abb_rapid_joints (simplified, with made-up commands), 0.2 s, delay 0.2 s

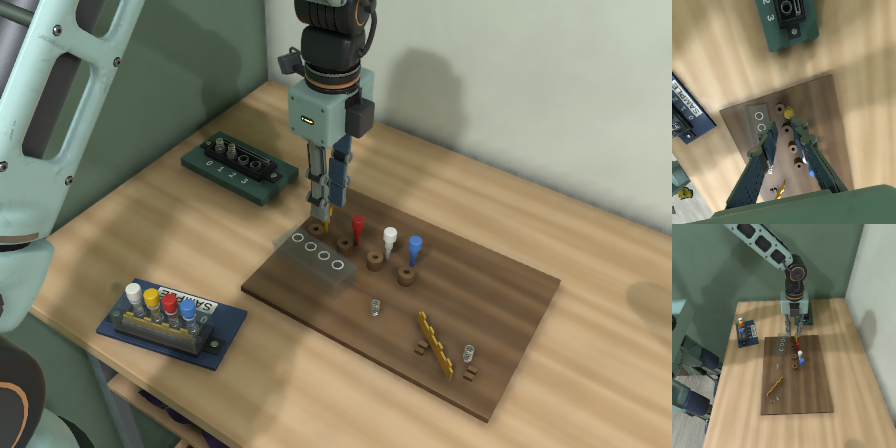R joints 1 38 6 98 -5 44 -79, 544 32 93, 0 0 -100, 100 -6 0, 26. Torso joints 385. Base. Camera -22 -306 676, 63 36 -69, 52 -85 3
MoveAbsJ [0.6,37.7,5.5,98.4,-4.9,44.1,-79.2], v10, fine, tool0;
g_MoveTo 25.5;
Set_torso [385.3];
Set_base [0.0,0.0,0.0];

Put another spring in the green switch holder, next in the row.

MoveAbsJ [10.7,32.4,5.6,108.8,-5.1,39.2,-88.6], v300, fine, tool0;
Set_base [0.0,-0.2,0.0];
